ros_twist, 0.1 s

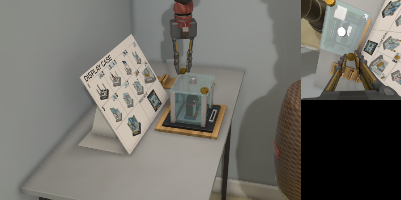R 486 -328 177, 0 0 -100, 99 11 0, 25. Base. Camera 527 1096 794, 5 -88 -47, -100 -4 -3

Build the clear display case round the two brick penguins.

twist: {linear: {x: 0.003, y: 0.002, z: -0.002}, angular: {x: 0.03, y: 0.01, z: -2.09}}
gripper: {position: 0.018}
cmd_vel: {linear: {x: 0.000, y: 0.000}, angular: {z: 0.00}}
